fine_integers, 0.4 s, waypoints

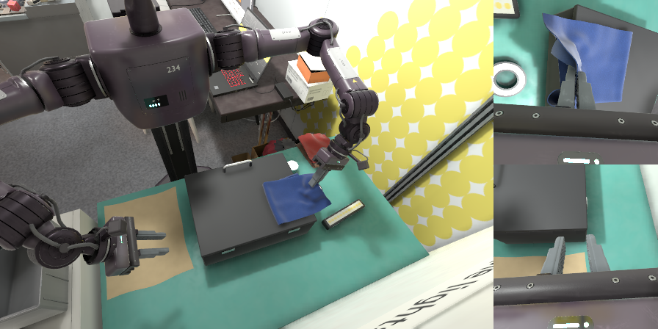R 506 -142 253, 6 70 -71, 100 -9 0, 28. L 491 346 180, 16 -50 -85, -7 -86 50, 3. Base. Camera 743 -65 848, -50 30 -82, 44 90 6
50602,-14213,25346,-18457,-16961,-7659,2817,49085,34621,18039,26013,-396,2415,256,0,0,0

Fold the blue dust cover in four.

50598,-14236,25349,-18451,-16958,-7665,2817,49047,34477,17939,25897,-377,2399,0,-15,17,3
